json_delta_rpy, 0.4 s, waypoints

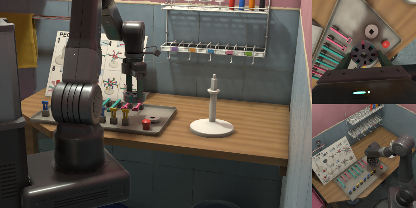R 364 292 115, 0 0 -100, 2 -100 0, 79. Base. Camera -300 -1208 609, 43 85 -31, 90 -45 1

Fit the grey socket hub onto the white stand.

{"arm": {"position": {"x": 91.1, "y": -80.9, "z": 103.3}, "rotation": {"roll": -0.1, "pitch": 0.1, "yaw": -17.0}, "grip": 0.62}, "base": {"forward": 0.1, "left": -0.1, "turn_left": 0.0}}
